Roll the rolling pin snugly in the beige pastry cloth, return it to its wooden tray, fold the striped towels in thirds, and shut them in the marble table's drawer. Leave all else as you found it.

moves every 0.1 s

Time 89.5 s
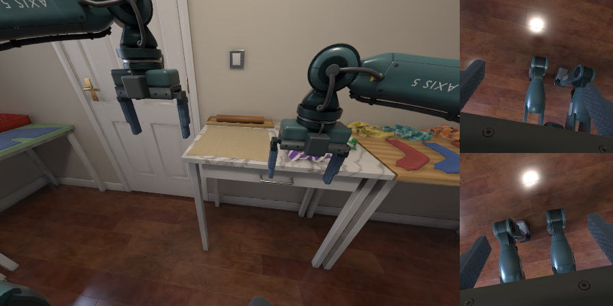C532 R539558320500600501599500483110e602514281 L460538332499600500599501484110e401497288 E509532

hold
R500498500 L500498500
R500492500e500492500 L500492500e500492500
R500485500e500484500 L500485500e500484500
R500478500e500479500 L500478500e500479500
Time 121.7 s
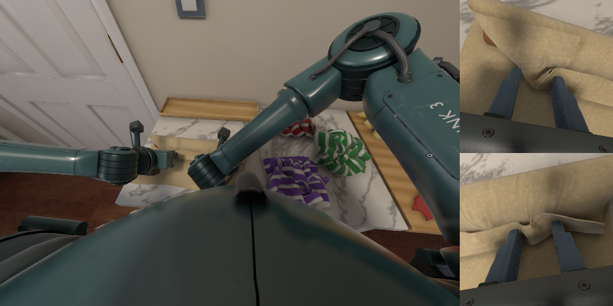C554 R492610324507576564600499490035e547526309 L447610328507577564600499491035e374540281 E506554

hold
R500499499500500500503
R500500500500500500503
R500500500500500500497
hold
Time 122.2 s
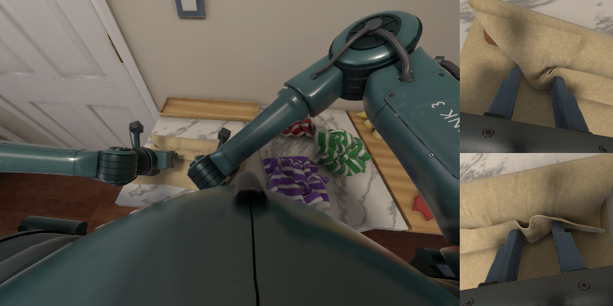C554 R493609323507576564600499490035e547526309 L447610327507577564600499491035e374540281 E506554

hold
hold
hold
hold
R500500501500500500503 L500500501
R500500502 L500500502 B498500500
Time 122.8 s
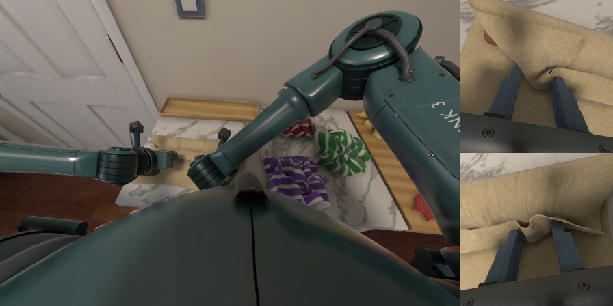C554 R493609323507576564600499490036e547526309 L447610328507577564600499491035e374540281 E506554

R500500503 L500500503 B497500500
R500500505500500500497 L500499505 B495500500
R500500507 L501499507 B494500500
R501500509 L501500508 B492500500
R501500509 L501500509 B490500500
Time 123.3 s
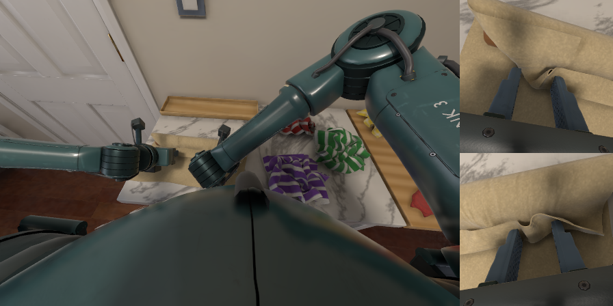C554 R493609326507577564600499490035e548526309 L447610330507577564600499491035e375540282 E506554

R501500511 L501500512 B489500500
R501500512 L502500513 B488500500
R501500514 L502500514 B486500500
R501500515500500500503 L501499514 B485500500
R501499515 L501499515 B485500500
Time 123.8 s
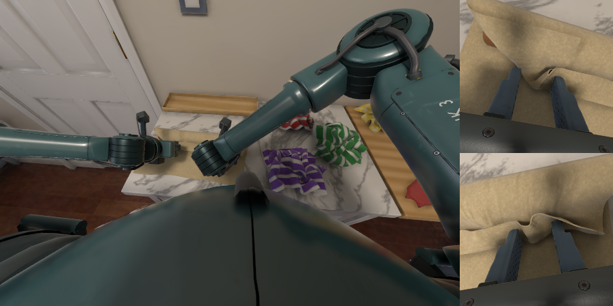C554 R493610333507577564600498490035e550525310 L448610337506577564600499491035e377539285 E506554

R502500516 L502500516 B484500500
R502500517500500501497 L502501517 B484500500
R501500516 L502500516 B483500500
R501500517 L502500517 B483500500
R501500517 L502500517 B483500500
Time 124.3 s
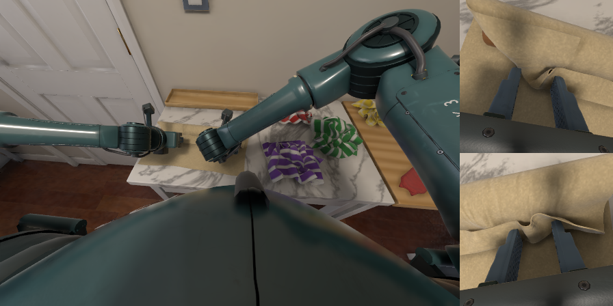C554 R494609342507576564600499490035e553526310 L449610346506577564600499491035e380538289 E506554

R501500516 L501500517 B484500500
R502500516 L501500516 B484500500
R502500516500500500503 L502499515 B484500500
R501500515 L502499515 B485500500
R501500514500500500497 L501500514 B486500500
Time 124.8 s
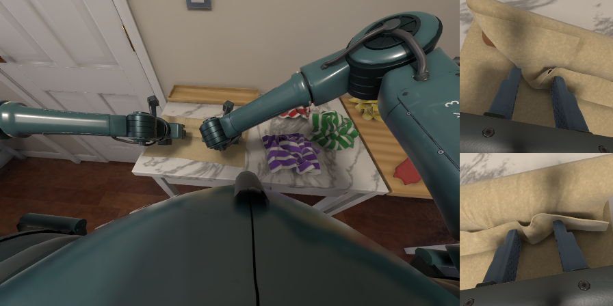C554 R495609350507577564600499490038e554526310 L450610355507577564600499491035e382538293 E506554

R501500513 L501500513 B487500500
R501500511 L502500512 B489500500
R501500510 L501500510 B490500500
R501501509 L500501509 B491500500
R501500507 L501500507 B493500500
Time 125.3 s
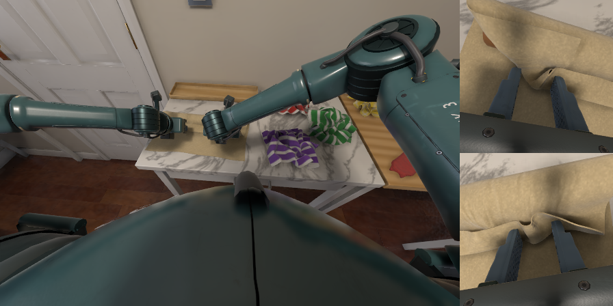C554 R496610356507577564600499490035e554527310 L450610360506577564600499491035e385538296 E506554

R500500505500499500503 L501499505 B495500500
R500500504 L501500504 B496500500
R500500503500500500500
R500500499500500500497 L500500499
R501500498 L501500499 B499501500
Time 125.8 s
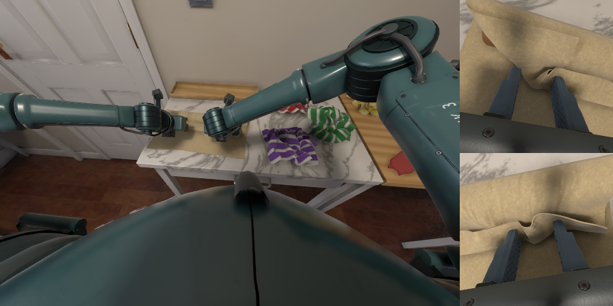C554 R496609358507577564600499491037e554527310 L450610362507577564600499491035e385537297 E506554

R503500500 L502500500 B499503500
R505499501 L504500500 B498504500
R505500502 L505501502 B497505500
R507501503 L508500503 B496506500
R508500503 L509499503 B496508500
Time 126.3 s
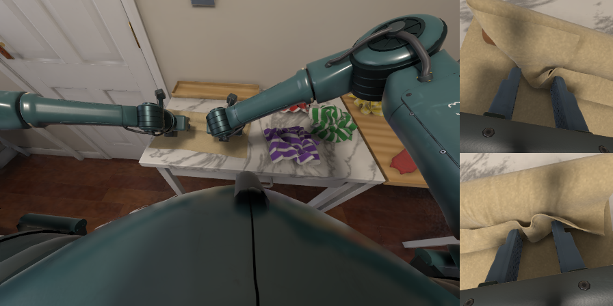C554 R498609358507577564600499491035e556527310 L453610363506577564600499491035e387538298 E506554

R509500504500500500503 L509500504 B496510500
R510500504500500500503 L510501504 B495511500
R511500504500500500497 L512500504 B494511500
R513499505 L513500504 B494512500
R514500506 L514500505 B494513500
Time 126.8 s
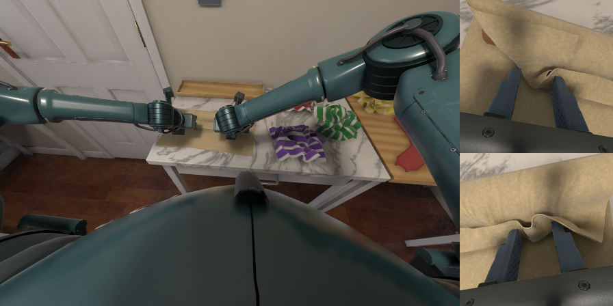C554 R504609360507577564600499491035e561526310 L459610365506576564600499491035e392538303 E506554

R514500506 L514501506 B494514500
R515500506 L514500506 B493514500
R516500506 L515499505 B493514499
R516500506500501500503 L516500505e515498511 B492515499
R515500506 L516500506 B492515500
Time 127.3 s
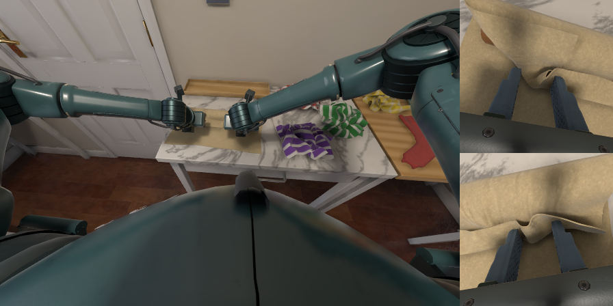C554 R512610363507577564600498491035e566525309 L466610367506577564600499491035e398538308 E506554

R515500506500500500497 L516500506 B492515500
R516500506 L516500506 B493515500
R517500506 L516500506 B493515500
R515500506 L515500506 B493515500
R514500506 L515500505 B493515500
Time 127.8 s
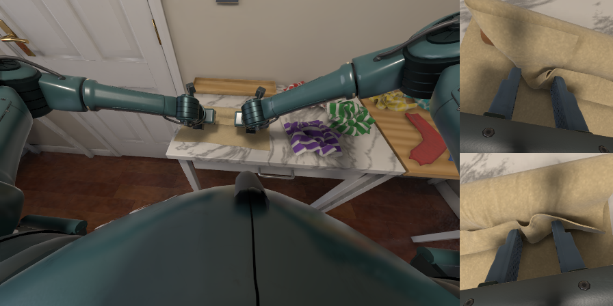C554 R521609367507577564600498491035e574524308 L475610371506576564600499491035e406539313 E506554

R514500506 L515500505 B493514500
R514500505500500501503 L514500505 B494513500
R513500505 L513500505 B494512500
R512500505 L512500504 B494511500
R510500504500500500497 L510500504 B495510500
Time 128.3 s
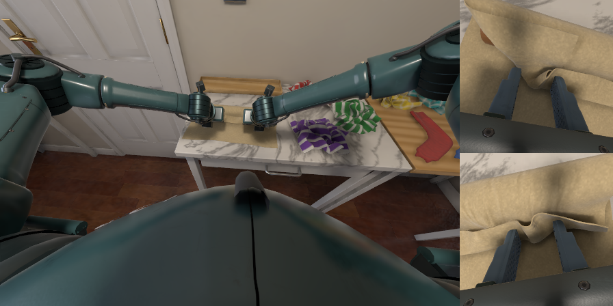C554 R528609369506577564600499491038e579524307 L482610374506576564600499491035e413539316 E506554

R510499503 L509500503 B496509500
R508500503 L508500504 B496508500
R506500503 L507500503 B496507500
R505500502 L506499502 B497506500
R504500502 L504500501 B498504500
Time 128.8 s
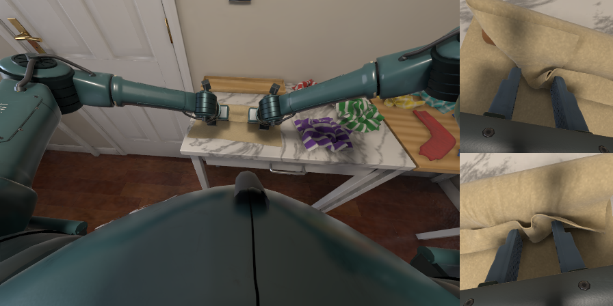C554 R532609371507577564600499491035e582524306 L486610376506576564600499491035e417540318 E506554

R503500502 L503501501 B499502500
R502500501500500500503
hold
R500500500500500500497
hold
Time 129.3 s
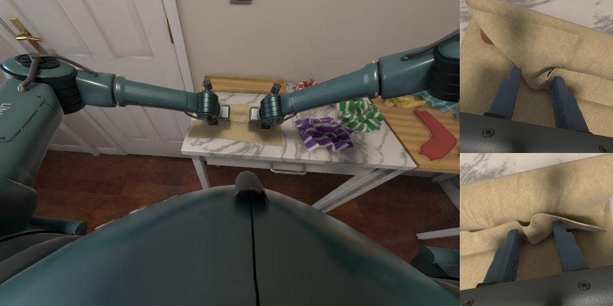C554 R533609371507577564600499491037e582524306 L487610376506576564600499491035e417540318 E506554

hold
hold
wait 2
R500495498500500500503 L500495498500500500503
R500490496500500500505e507497497 L500490496500500500505
R499487496e507497497 L500487496
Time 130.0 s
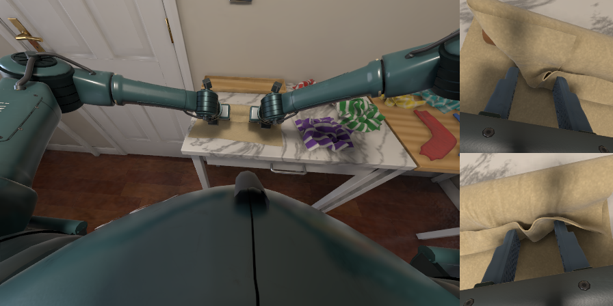C554 R533608371507577564600499491040e583523305 L487609375506576564600499491040e417539317 E506554

R499488496500500500510 L499486497500500500510
R499485499502500499500 L499484499501500499500
R499483500503500499511 L500483500503500499511
R499482502504500500500 L500481502504500500500
R499482502504500500511 L500480503504500500511
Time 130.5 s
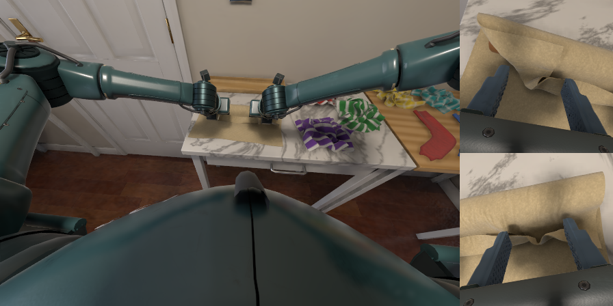C554 R532599370507574567600499491060e585519304 L487600374507574567600499491060e415535317 E506554

R498481502504500499500 L500480503504500499500
R498481503504500499500 L500481503503500499500
R499489502 L500488502502500500500
R500496501
hold
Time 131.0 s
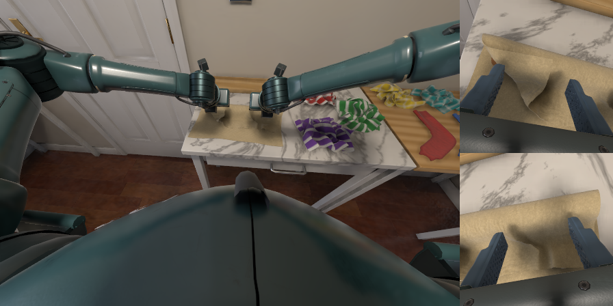C554 R531592371508571570600498491070e585516303 L487592376508571570600499491070e413532316 E506554

hold
R501502509501500500503 L501502509501500500503
R502505518502500501504 L502504517502500500504
R502506522502500501500 L503506521502500500500
R501505521502500500500 L504506521503500500500
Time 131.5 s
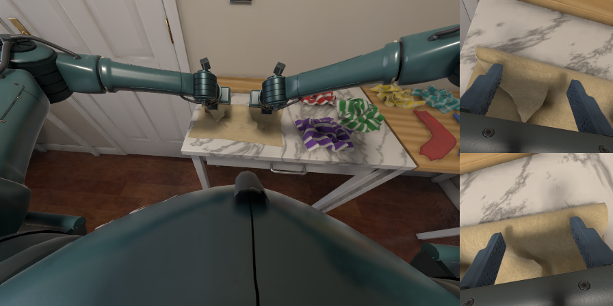C554 R532594378507569572600499490074e584519304 L487594382507569572600499491074e416534317 E506554

R501504521503499500500 L503505520
R502505522503499500504 L503505520502500500504
R503505522503500500500 L503504521503500500500
R501504521 L503505521503500500500
R501505521502500501500 L503505520503500500500
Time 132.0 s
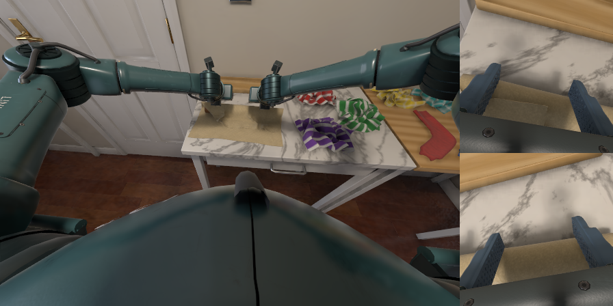C554 R533596389507566575600500491078e580524306 L489596393507566575600500491078e421537319 E506554

R502505520503500501500 L503505518
R501506509 L502506509
R499507499501499500503 L500507499501500500503
R499508493 L499508493
R500508493500500500500 L499508493
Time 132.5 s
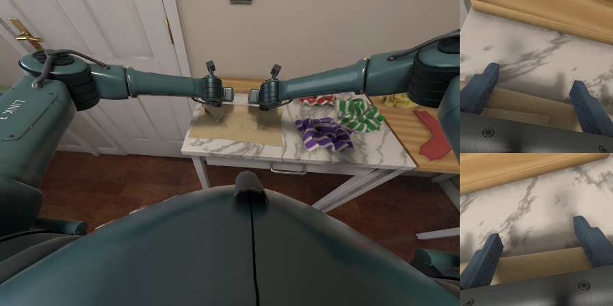C554 R533600391506564576600500492081e579527307 L490600395507564576600500491081e424540320 E506554

R500505495 L500505495
L500502498
R500500500
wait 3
R500501499 L500501499
R500502498 L500502498
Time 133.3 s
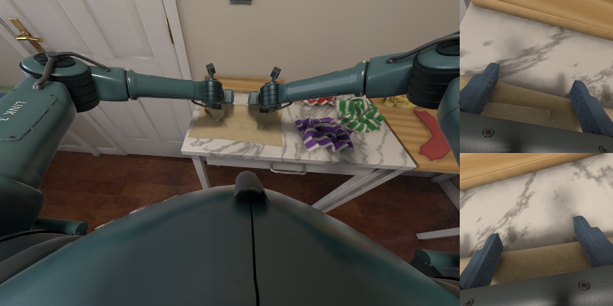C554 R533601390506564576600501491081e580528307 L490601394507564576600500491081e423540320 E506554

hold
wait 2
R500501499 L500501500
R500502498 L500502499
hold
L500501499
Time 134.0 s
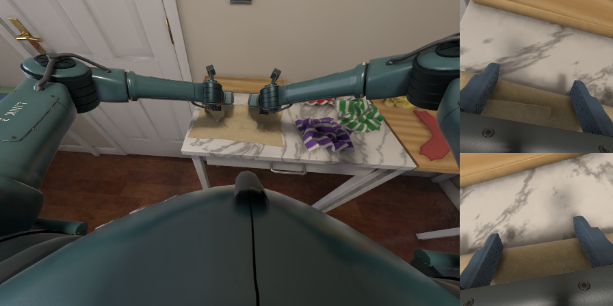C554 R533602390506564576600501491081e580529307 L490602394507564577600500491081e423541320 E506554

hold
hold
R499501499
R499502499
R499502499
hold
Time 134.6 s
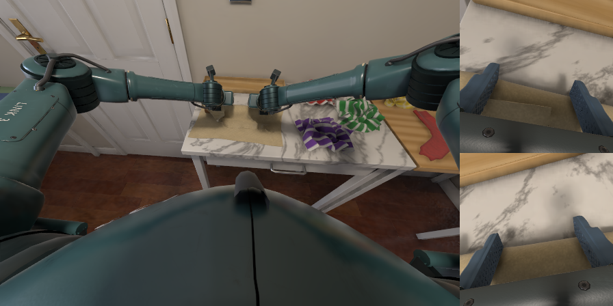C554 R533602389506564577600501491081e580529307 L489602394507564577600500491081e423541320 E506554

hold
R501503504 L500502504
R501504508 L500503508
R501505511e491502503 L501504511
R500504511 L501504511
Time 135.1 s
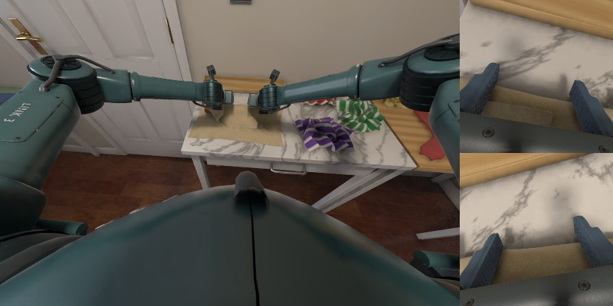C554 R533604393506564576600501491081e578530308 L490603397507564576600500491081e424542320 E506554

R501503511 L501503511
R501503510 L501503510
R501503510 L501504510
R501503510 L501504510
R500504510 L501504511
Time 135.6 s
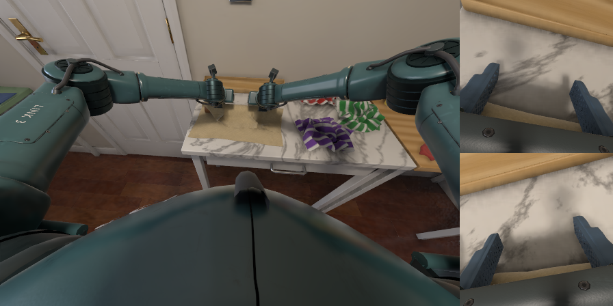C554 R534606398506564576600500491081e575532309 L490605402507564576600500491081e428543320 E506554

R500504511 L501503510
R501504511 L501503510
R501503510 L500504510
R500503510 L501504510
R500503510e495511501 L501504510e505502499
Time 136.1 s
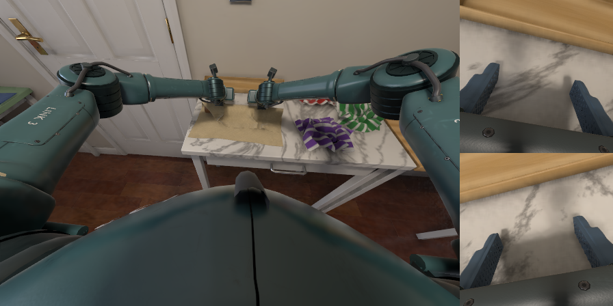C554 R534608404507564576600500491081e571536310 L491607408507564576600500491081e432545321 E506554

R501503511e497513500 L501504510e511502502
R501504510e496513500 L501503511e512503502
R501503511 L501503510
R500504509 L500504509
R500502506 L501502506
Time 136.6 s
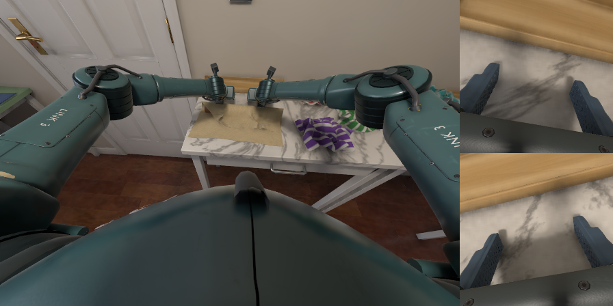C554 R535609409507565576600500491081e568541310 L491609413507564576600500491081e437547321 E506554

R500501502
hold
hold
R499494492 L499494492
R499487483 L498487484
R499483479 L497483480
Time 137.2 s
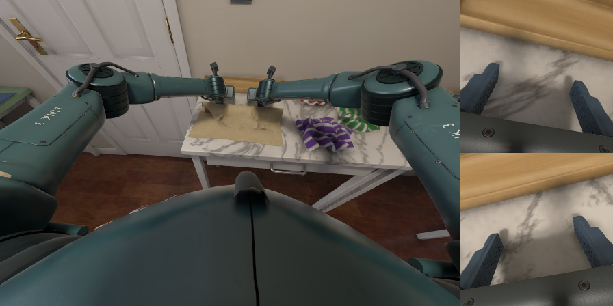C555 R534607405506564576600500491081e571538309 L491607410507564576600500491081e434545321 E506554

R499484480 L498484480
R499486481 L498485481
R499485480500500500496 L497485481499499500494
R498485479499500500500 L497486479495499500500
R499485479498500499496 L497487478490500501494
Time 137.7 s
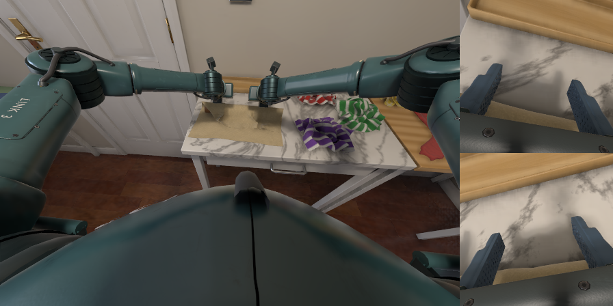C554 R533599395506564576600500491077e579530307 L489599399506566575600500492075e426538320 E506554

R499486478 L497487477488501501500
R499487477498500499497 L497489477488500501494
R499489477 L497491477488500501500
R498491476499501500500 L496491479487500501494
R498498474 L494495481485500501500
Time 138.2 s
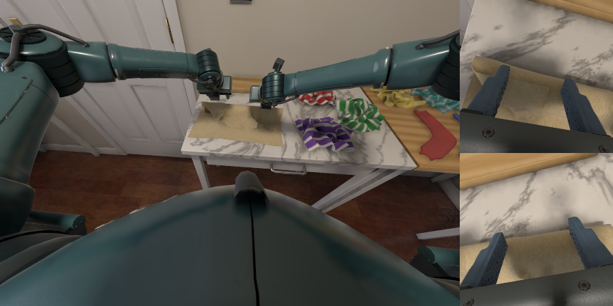C554 R532592383507566575600499491070e584523304 L487593387505581558600499491058e421531319 E506554

R498503472501500500500 L494498482484500502494
R498508470502500499500 L493501484483500502500
R497509471502500499500 L494501486483500502500
R498507481 L495501491489500501500
hold
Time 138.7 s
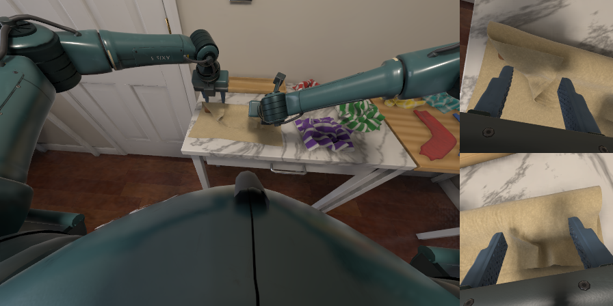C554 R531595369508564576600499491070e588523303 L484593379503594534600500492052e421529319 E506554

L500500500
hold
hold
hold
L505501501500500500495
L511502502
